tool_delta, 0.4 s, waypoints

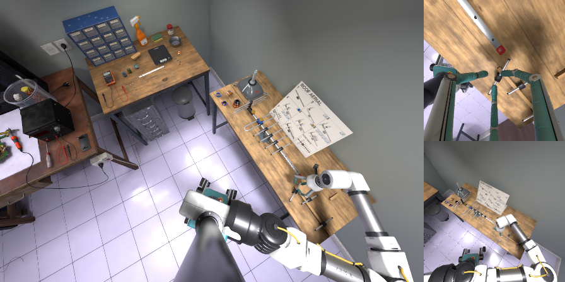R 514 944 81, 1 100 0, 75 -1 -66, 36, tips 0 -24 199, 21 12 199, -21 12 199. Base. Camera 1035, -1 93 36, 100 1 0

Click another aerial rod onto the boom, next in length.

R483527526501499495501t500500500i500501500m501500500 B500500500
